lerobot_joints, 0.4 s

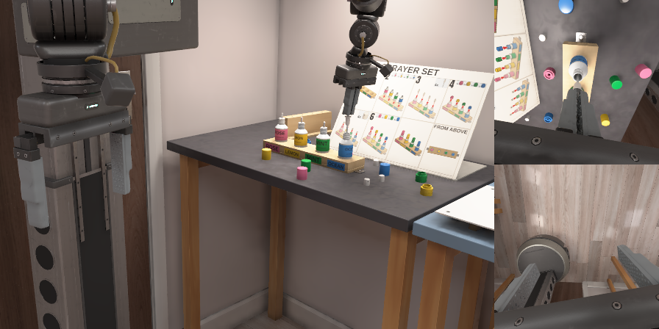R joints -49 125 24 114 -54 9 139, 431 -463 231, 0 0 -100, 0 -100 0, 110. L joints 92 -2 109 108 65 4 140, 376 517 163, -16 7 -99, -42 -91 0, 4. Torso joints 882. Base. Camera 880 -860 447, -49 82 -29, 86 51 1
{"right_j1.pos": -48.8, "right_j2.pos": 125.2, "right_j3.pos": 23.9, "right_j4.pos": 114.3, "right_j5.pos": -53.7, "right_j6.pos": 8.8, "right_j7.pos": 139.0, "right_grip.pos": 100, "left_j1.pos": 92.0, "left_j2.pos": -2.0, "left_j3.pos": 108.9, "left_j4.pos": 108.4, "left_j5.pos": 65.2, "left_j6.pos": 3.6, "left_j7.pos": 139.6, "left_grip.pos": 3, "t1.pos": 882.2, "forward.pos": 0.0, "left.pos": 0.0, "turn_left.pos": 0.0}

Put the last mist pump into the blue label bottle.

{"right_j1.pos": -48.8, "right_j2.pos": 125.2, "right_j3.pos": 23.9, "right_j4.pos": 114.2, "right_j5.pos": -53.7, "right_j6.pos": 8.8, "right_j7.pos": 139.0, "right_grip.pos": 100, "left_j1.pos": 87.1, "left_j2.pos": -1.2, "left_j3.pos": 112.4, "left_j4.pos": 104.4, "left_j5.pos": 63.1, "left_j6.pos": -0.4, "left_j7.pos": 143.6, "left_grip.pos": 0, "t1.pos": 882.3, "forward.pos": -0.2, "left.pos": 0.0, "turn_left.pos": 0.0}
